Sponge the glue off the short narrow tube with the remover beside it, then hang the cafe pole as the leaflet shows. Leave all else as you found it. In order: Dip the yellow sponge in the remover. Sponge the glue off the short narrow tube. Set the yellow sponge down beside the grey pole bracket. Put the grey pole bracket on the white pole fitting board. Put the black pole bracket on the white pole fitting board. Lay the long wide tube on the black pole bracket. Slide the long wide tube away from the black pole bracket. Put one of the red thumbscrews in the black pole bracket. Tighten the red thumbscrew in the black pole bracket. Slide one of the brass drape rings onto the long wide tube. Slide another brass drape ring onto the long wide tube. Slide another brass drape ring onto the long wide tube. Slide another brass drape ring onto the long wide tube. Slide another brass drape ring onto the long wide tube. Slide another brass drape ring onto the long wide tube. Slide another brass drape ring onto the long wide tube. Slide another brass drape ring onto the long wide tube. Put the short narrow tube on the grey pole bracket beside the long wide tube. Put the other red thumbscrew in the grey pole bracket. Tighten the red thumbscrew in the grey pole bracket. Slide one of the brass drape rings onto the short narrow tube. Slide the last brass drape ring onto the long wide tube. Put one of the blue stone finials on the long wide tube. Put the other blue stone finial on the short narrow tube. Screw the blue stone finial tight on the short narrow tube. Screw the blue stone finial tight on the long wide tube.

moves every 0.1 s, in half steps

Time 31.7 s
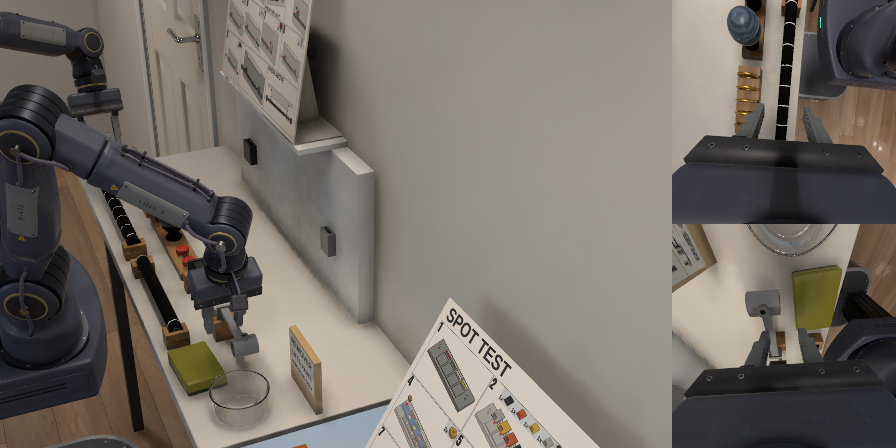C528 R446719575486593533408500460040e386621555 L366704723516591461408500461055e303621697

R529480513561502526500
R521484511545502519500
R513490506529502513500
R505494504515500505500
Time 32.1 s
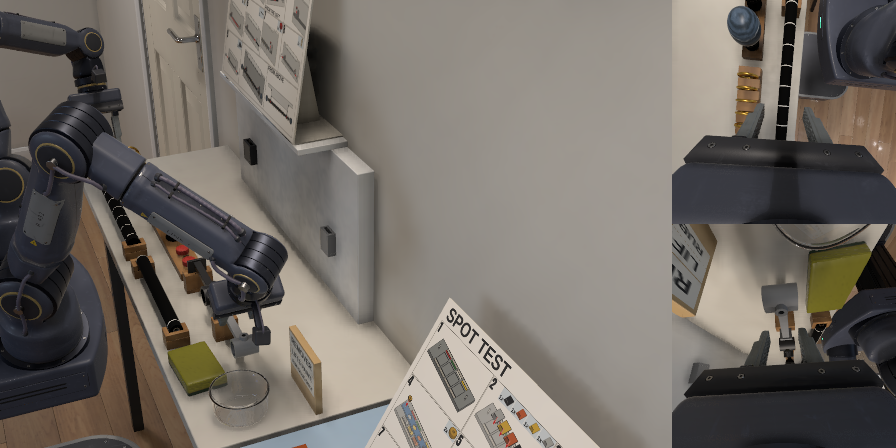C528 R450716576476577558408500462040e400626553 L366704723516591461408500461055e303621697

R498498501
hold
hold
hold
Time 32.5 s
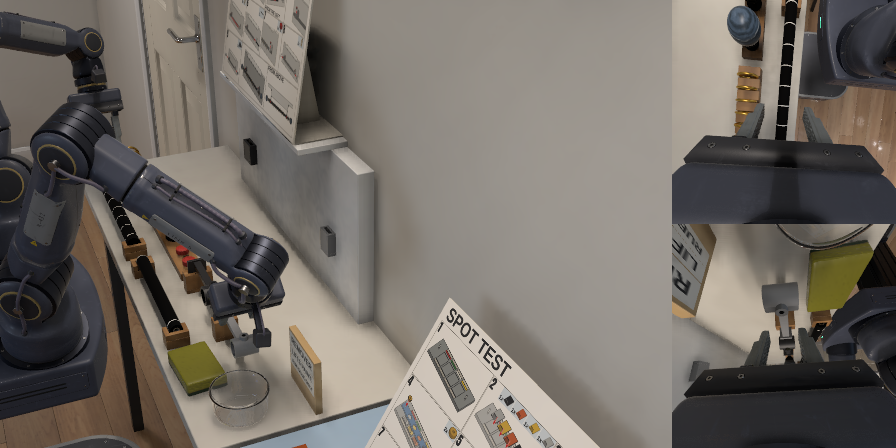C528 R450716577475577559408500461040e401627553 L366704723516591461408500461055e303621697

hold
hold
R496498500
hold
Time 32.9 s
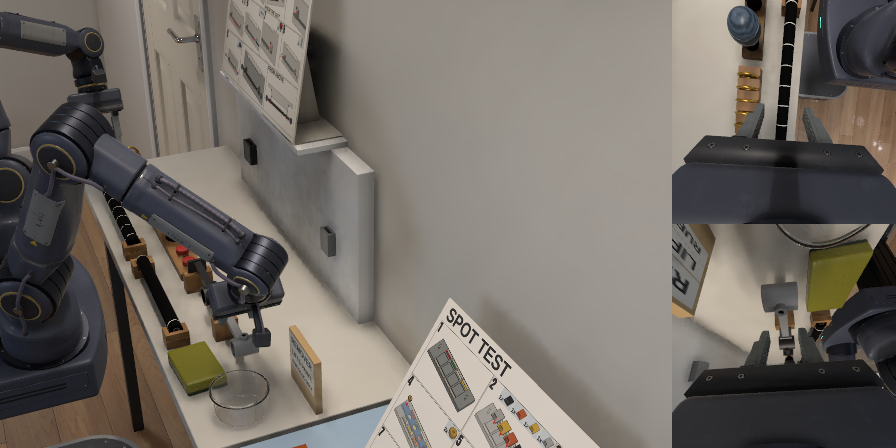C528 R450716577475577559408500461040e401626553 L366704723516591461408500461055e303621697

hold
hold
R495510508
R492522517
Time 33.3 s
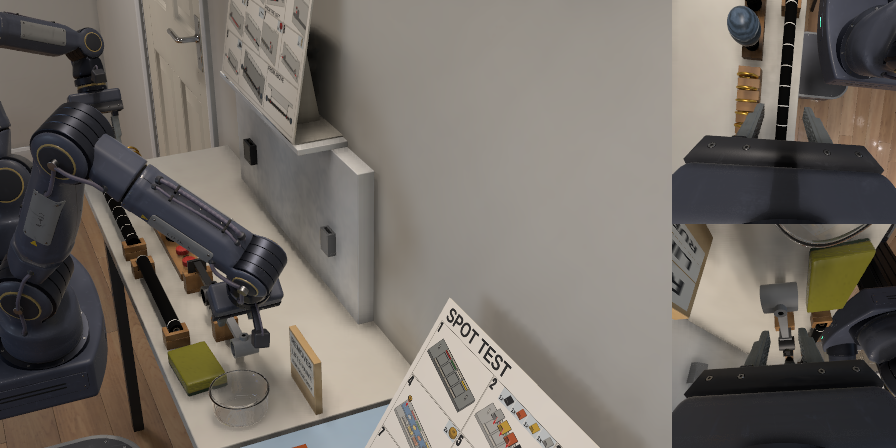C528 R450717577475577559408500461040e401626553 L366704723516591461408500461055e303621697

R486534527
R485540533
R487536529
R489526521
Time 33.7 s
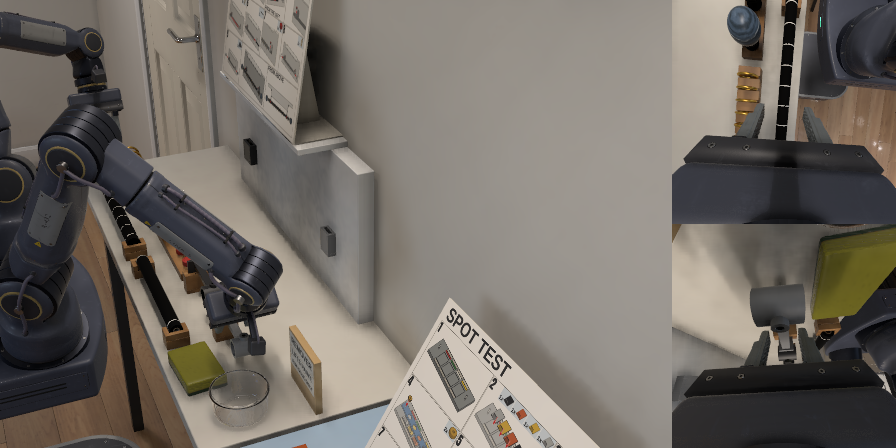C528 R447725584475577559408500461040e403627554 L366704723516591461408500461055e303621697

R493514511
hold
hold
R499498498500500500460
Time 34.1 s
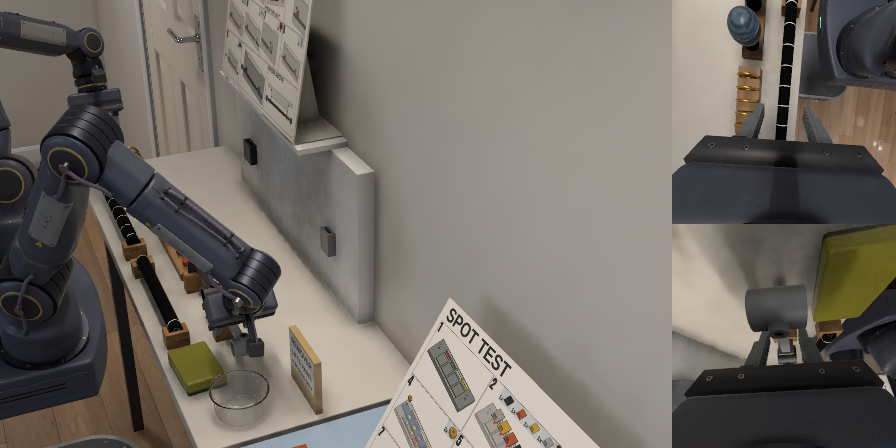C528 R446726585475577559408500461040e404628554 L366704723516591461408500461055e303621697

hold
hold
hold
hold
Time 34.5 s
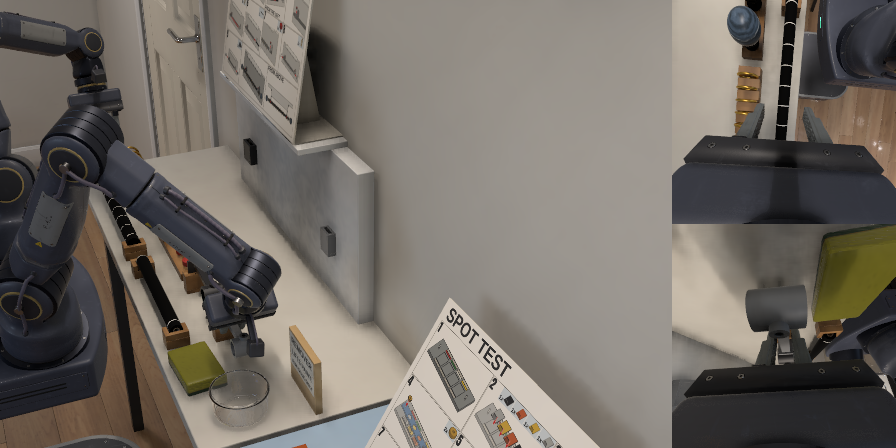C528 R447726585475577559408500461014e404628554 L366704723516591461408500461055e303621697

hold
hold
hold
hold
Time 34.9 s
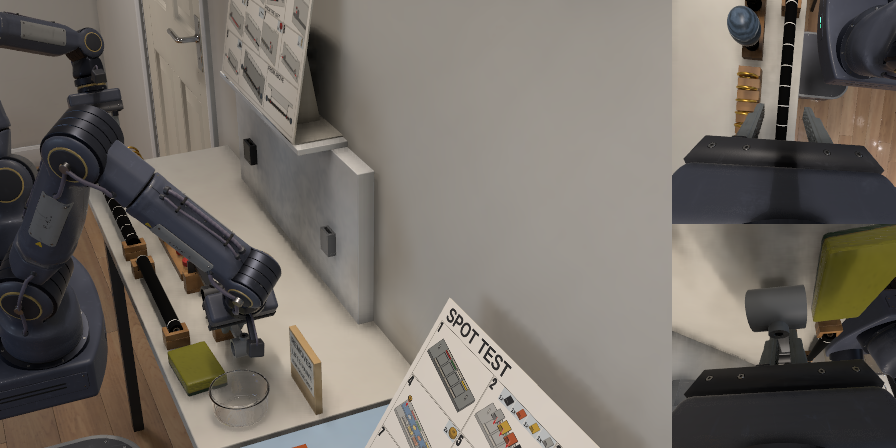C528 R447726585475577559408500461013e404628554 L366704723516591461408500461055e303621697

hold
R497484499
R498464501
R498432501
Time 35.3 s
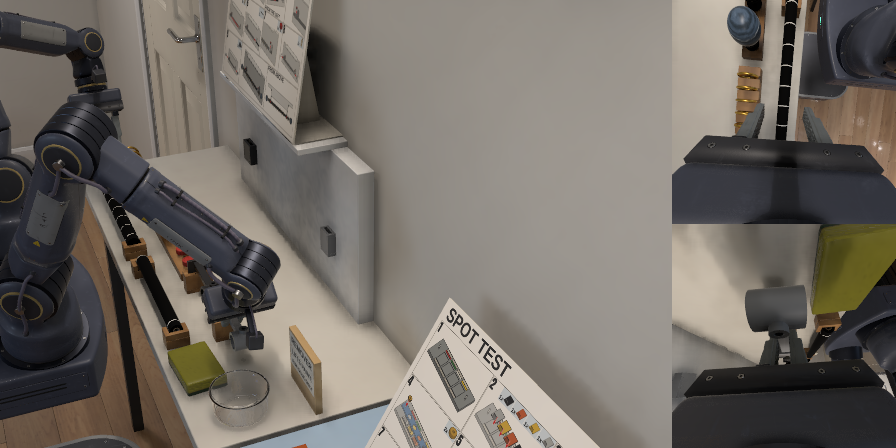C528 R447723585475577559408500461013e402627554 L366704723516591461408500461055e303621697

R500410504500506500500
R503412517500524500500
R507426531500542500500
R513442544500560500500
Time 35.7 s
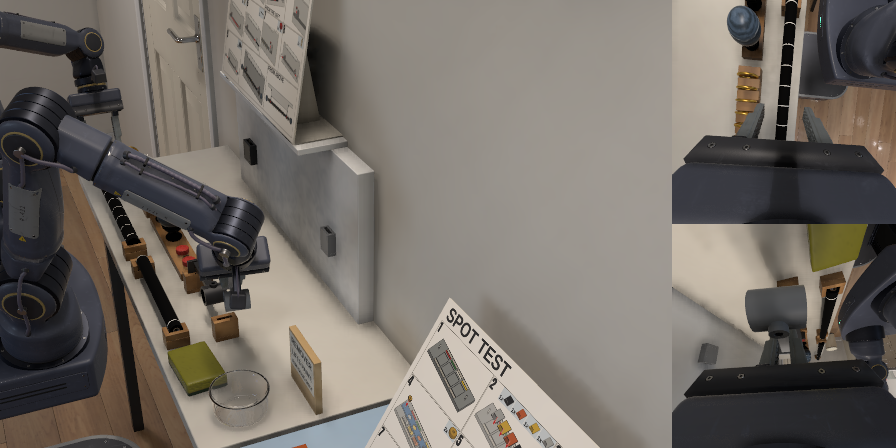C528 R448704589489577562402500482013e388621554 L366704723516591461408500461055e303621697

R517452550498574501500
R523456556498580501500
R532462555500580500500
R540470553500574500500
